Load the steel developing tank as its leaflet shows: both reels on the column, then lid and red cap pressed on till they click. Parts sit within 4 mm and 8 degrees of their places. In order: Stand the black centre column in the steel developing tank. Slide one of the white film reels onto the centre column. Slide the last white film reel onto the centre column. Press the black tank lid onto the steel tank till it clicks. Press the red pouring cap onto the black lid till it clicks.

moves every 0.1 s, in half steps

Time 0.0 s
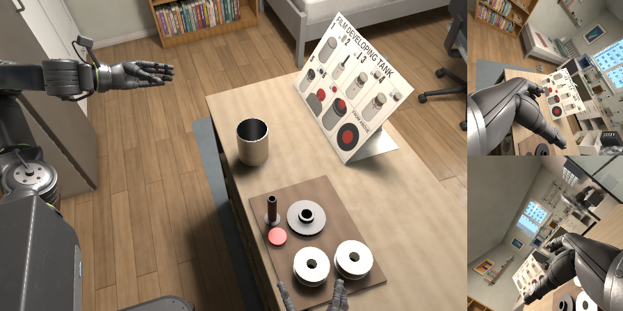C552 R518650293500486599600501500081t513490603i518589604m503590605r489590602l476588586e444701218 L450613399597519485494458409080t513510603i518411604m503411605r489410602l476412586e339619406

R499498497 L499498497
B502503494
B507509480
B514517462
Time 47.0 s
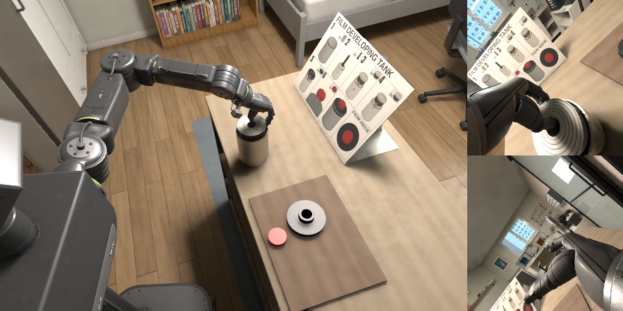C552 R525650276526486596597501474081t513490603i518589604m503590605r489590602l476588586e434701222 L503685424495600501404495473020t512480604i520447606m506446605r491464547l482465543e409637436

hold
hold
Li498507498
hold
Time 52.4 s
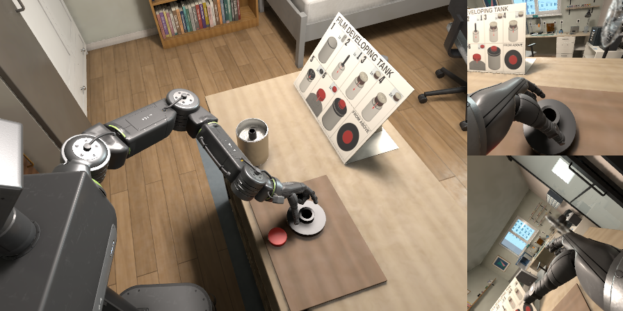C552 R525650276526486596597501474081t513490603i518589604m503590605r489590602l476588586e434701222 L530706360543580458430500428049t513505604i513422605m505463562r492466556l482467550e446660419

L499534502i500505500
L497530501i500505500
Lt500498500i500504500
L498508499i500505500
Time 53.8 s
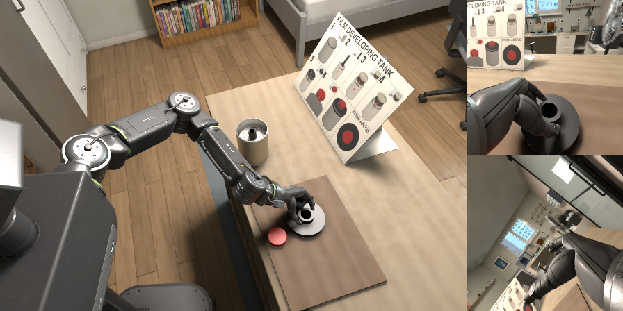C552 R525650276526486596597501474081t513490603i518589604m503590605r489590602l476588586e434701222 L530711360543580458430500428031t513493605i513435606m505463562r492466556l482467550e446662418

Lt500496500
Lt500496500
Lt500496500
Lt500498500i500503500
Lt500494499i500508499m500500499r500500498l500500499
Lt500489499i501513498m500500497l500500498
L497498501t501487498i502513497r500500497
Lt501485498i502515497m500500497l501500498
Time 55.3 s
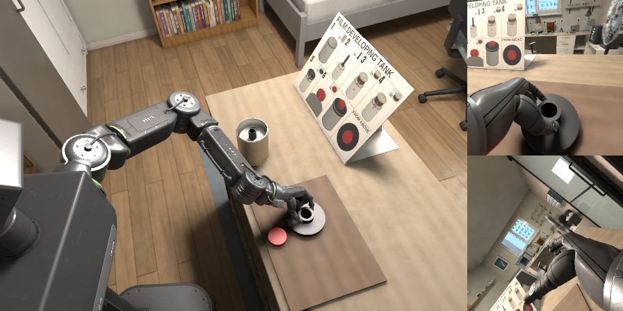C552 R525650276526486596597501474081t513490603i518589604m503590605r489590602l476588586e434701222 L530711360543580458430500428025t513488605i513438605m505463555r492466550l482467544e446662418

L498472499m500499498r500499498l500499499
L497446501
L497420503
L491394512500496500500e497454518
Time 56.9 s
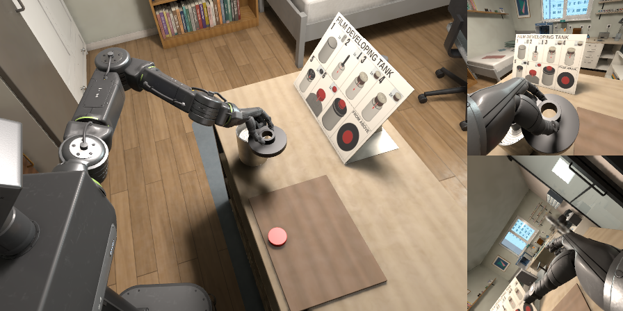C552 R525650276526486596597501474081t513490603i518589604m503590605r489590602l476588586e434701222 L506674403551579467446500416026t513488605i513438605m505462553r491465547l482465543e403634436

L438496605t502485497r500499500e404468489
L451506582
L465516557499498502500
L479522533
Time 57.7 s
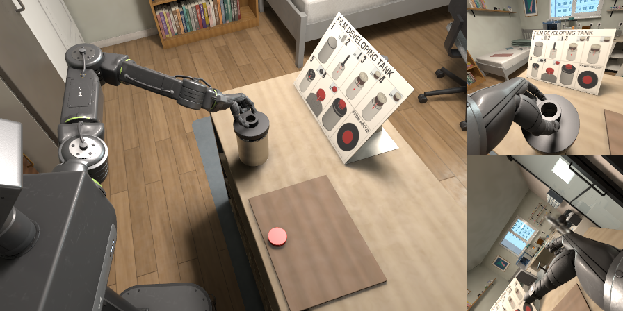C552 R525650276526486596597501474081t513490603i518589604m503590605r489590602l476588586e434701222 L495678423552580470451500413025t513488604i513438605m505462553r491464547l482465543e388629434

hold
hold
hold
hold
L499496497
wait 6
L497500497
L498504499503500499500
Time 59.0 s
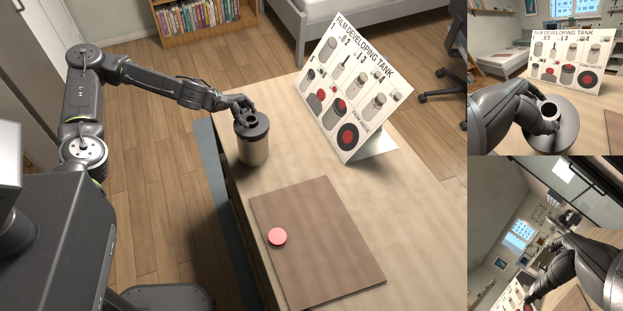C552 R525650276526486596597501474081t513490603i518589604m503590605r489590602l476588586e434701222 L495678423552580470451500413025t514488604i513438605m505462553r491464547l482465543e389629434

L498508499504500500500
L498510499506500500500
L498512499
L498512499
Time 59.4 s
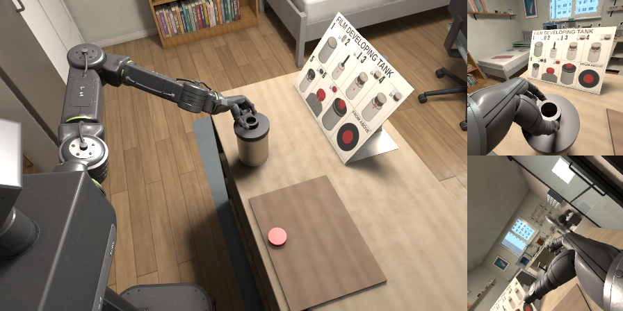C552 R525650276526486596597501474081t513490603i518589604m503590605r489590602l476588586e434701222 L495680423552581473451502413025t514488604i513438605m505462553r491464547l482465543e389630434

L498512499
L498512499
L499512497t500486498
L499512497
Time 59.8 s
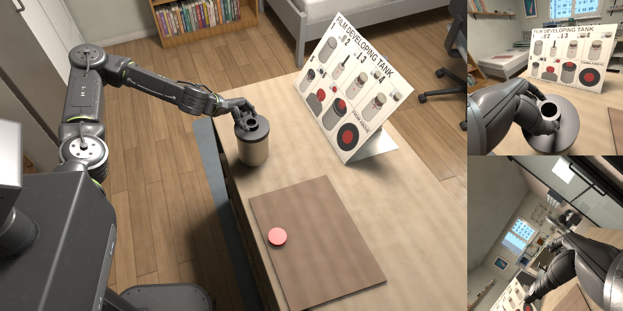C552 R525650276526486596597501474081t513490603i518589604m503590605r489590602l476588586e434701222 L495683423552581473451502413025t513488604i513438605m505462553r491464547l482465543e390630434

L499512497
L496512499
L496512499
L496512499
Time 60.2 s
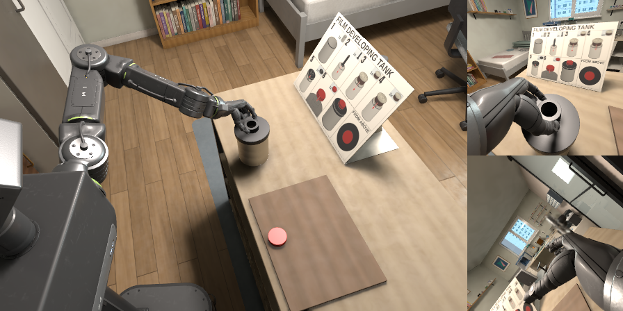C552 R525650276526486596597501474081t513490603i518589604m503590605r489590602l476588586e434701222 L495684423552581473451502413025t514488604i513438605m505462553r491464547l482465543e390630434

L498514499
L499516497
L499520497
L499524497
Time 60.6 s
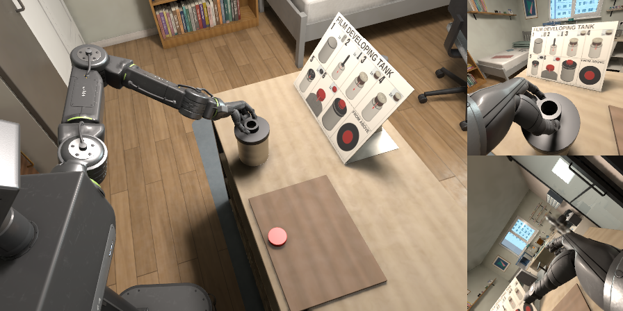C552 R525650275526486596597501474081t513490603i518589604m503590605r489590602l476588586e434701222 L495686423553581473451503413025t515488604i514437605m505462553r491464547l482465543e391631434

L500522500
L500500500500500500500
L502498501499498502500
hold
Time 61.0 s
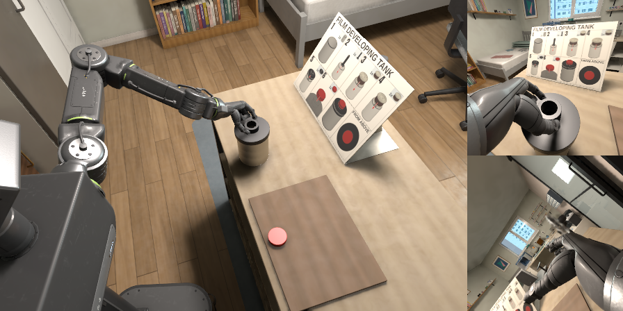C552 R525650276526486596597501474081t513490603i518589604m503590605r489590602l476588586e434701222 L495685423552580472451502413025t515488604i514438605m505462553r491464547l482465543e391631434

hold
hold
hold
L499502497501500503500t501486498
Lt501488499i501511498
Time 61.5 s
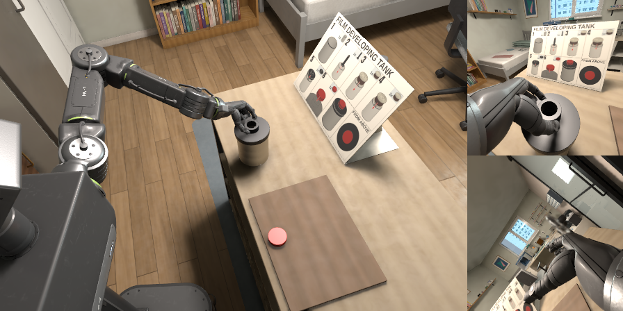C552 R525650276526486596597501474081t513490603i518589604m503590605r489590602l476588586e434701222 L495685423552581473451502413025t514488604i513438605m505462553r491464547l482465543e391631434

Lt500496500i500504500
Lt500501500i500499500
Lt500501500i500499500
Lt500502500i500499500
L498500499t500503500i500498500
Lt499506500i500493500m500500501r500501501l500501501
Lt498509500i499489500m500501505r500500503
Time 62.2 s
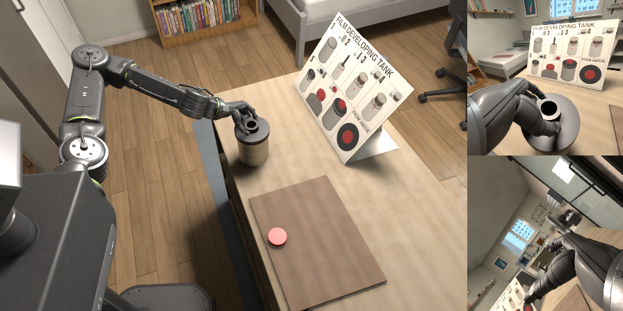C552 R525650276526486596597501474081t513490603i518589604m503590605r489590602l476588586e434701222 L495685423551581473451502413032t515492604i514432606m505462553r491464548l482465543e391631434

Lt497509500i499489499m500500505r500502505l500502504
Lt497508500i499492499m500500505r500501503
L498498499t496506500i499498500m500500505r500502503
L497482497i500502500r500501503l501500504
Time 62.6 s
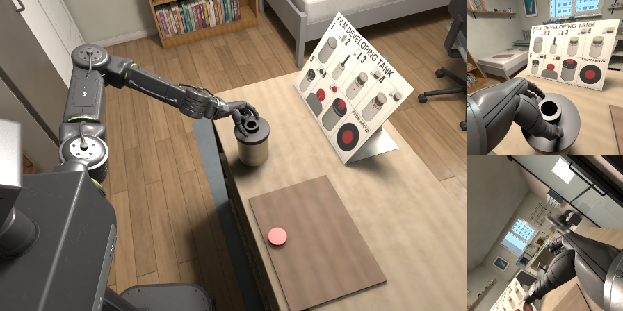C552 R525650276526486596597501474081t513490603i518589604m503590605r489590602l476588586e434701222 L495685423551581473451502413043t514499605i512423605m505463560r491466552l482467547e391631434

L498468493
L504462467501504498500t498499500i500503500m500500501
L509470437501510498500t501499500i500497500r500500501
L517496401500522500500t502498500r500500501
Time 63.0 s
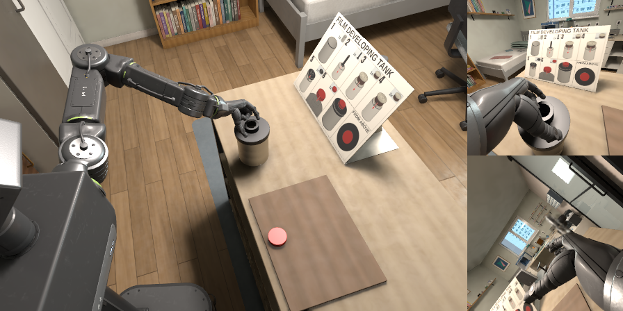C552 R525650276526486596597501474081t513490603i518589604m503590605r489590602l476588586e434701222 L496681419551581472449502414043t511500604i512425605m505463562r491467555l482467550e391630435

L523520380500532500500
L525538368499540502500
L525546362497544501500
L524548361497544501500
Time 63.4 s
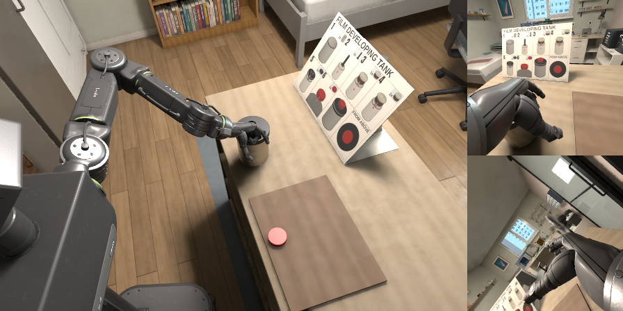C552 R525650276526486596597501474081t513490603i518589604m503590605r489590602l476588586e434701222 L500686397543582461432501427043t513499604i513423605m505463562r491467555l482467550e401635436

L524548359498544499500
L524548361500544500500
L524548361500544500500
L524550361499544502500
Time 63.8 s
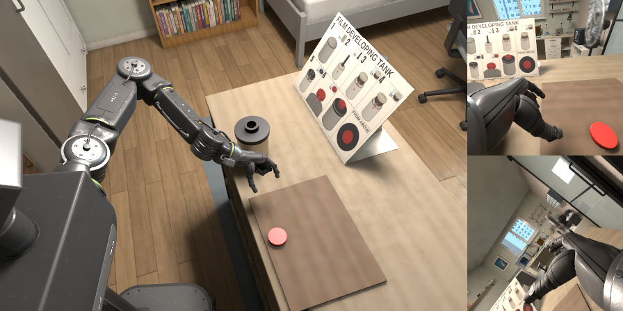C552 R525650276526486596597501474081t513490603i518589604m503590605r489590602l476588586e434701222 L504695374532582452416501446043t513499604i513423605m505463562r491467555l482467550e416643435

L525552364497544501500e600556468
L523556369497536501500e599558461
L520560381498526499500e593558454
L515554405500514500500
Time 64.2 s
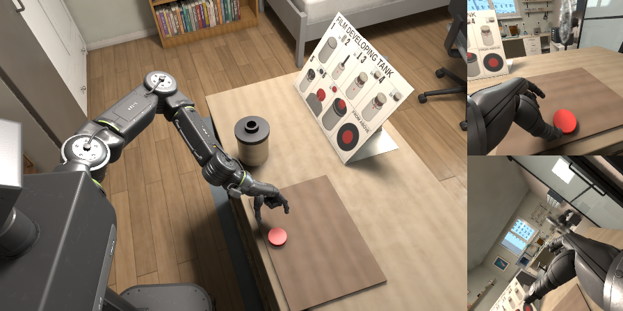C552 R525650276526486596597501474081t513490603i518589604m503590605r489590602l476588586e434701222 L508704353521581446407500463043t513499604i513423605m505463562r491467555l482467550e431652429

L511546433
L504530463
hold
hold
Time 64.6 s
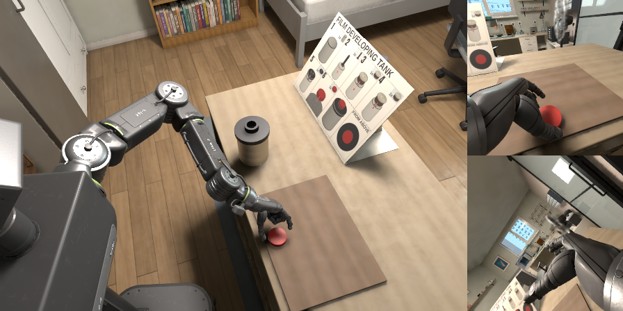C552 R525650276526486596597501474081t513490603i518589604m503590605r489590602l476588586e434701222 L509709347520581446407500464043t513499604i513423605m505463562r491467555l482467550e438658425

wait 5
L497500501
hold
hold
hold
L498498499
hold
hold
L500510500t500495500i500506500
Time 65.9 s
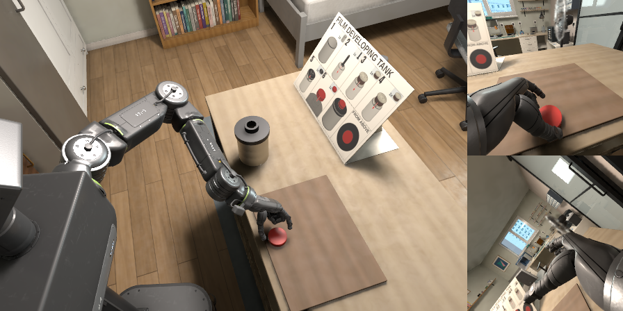C552 R525650276526486596597501474081t513490603i518589604m503590605r489590602l476588586e434701222 L509709347521581446407500464043t513499604i513423605m505463562r491467555l482467550e438658425

L499524502499500497500
L499534502i500506500
L499534502t500496500i500506500
L498526499t500496500i500506500
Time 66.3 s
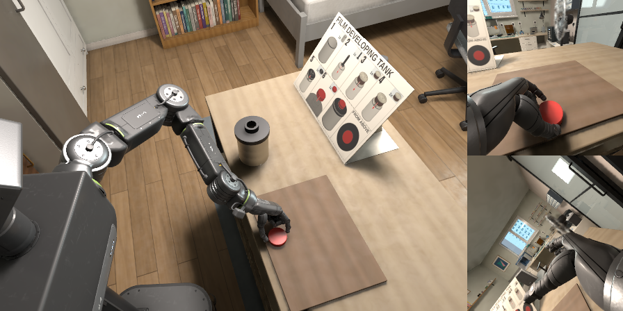C552 R525650276526486596597501474081t513490603i518589604m503590605r489590602l476588586e434701222 L509714347521581445407500464033t513493604i513431605m505463562r491467555l482467550e437660424

Lt500496500i500506500
Lt500501500i500501500
Lt500495500i501507500r500500499
Lt500489500i501513499m500500497r500500498l500500498
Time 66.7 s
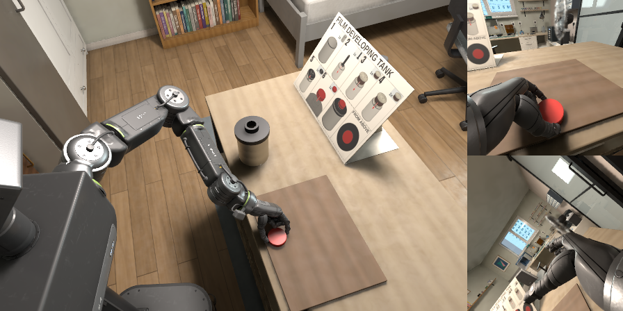C552 R525650276526486596597501474081t513490603i518589604m503590605r489590602l476588586e434701222 L509715347521581445407501464032t513493604i513432605m505463562r491466555l482467550e437661424

Lt500484499i501516498r500500497
hold
Lt500484498i501516498m500500497r500500498l501500498
L498492499r500500498
L498478499m500500497r500500498l501499498
